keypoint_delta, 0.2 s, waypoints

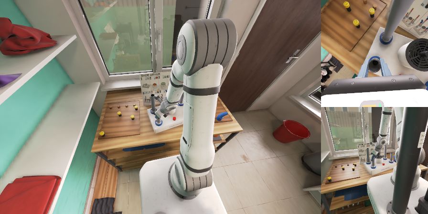R -16 624 466, -32 91 28, 65 0 76, 31. Base. Head -12 49. Camera 790, 0 75 66, 100 0 0

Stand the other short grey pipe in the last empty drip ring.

R500500500491500490508501510 B500500500
